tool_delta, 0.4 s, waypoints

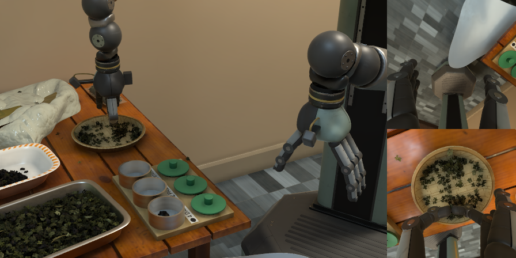R -210 667 1336, -1 100 7, -24 -7 97, 0, tips 0 -10 129, 23 86 141, 0 8 130, -23 86 141. L 227 561 900, 0 100 0, -85 0 53, 126, tips 0 76 145, 23 -74 147, 0 -74 147, -23 -74 147. Base. Camera 724, 0 46 89, 100 0 0

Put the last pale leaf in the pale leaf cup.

R480351484495502482500t500503498i500500500m500496497r500500501 L500500500500500500500 B500500500
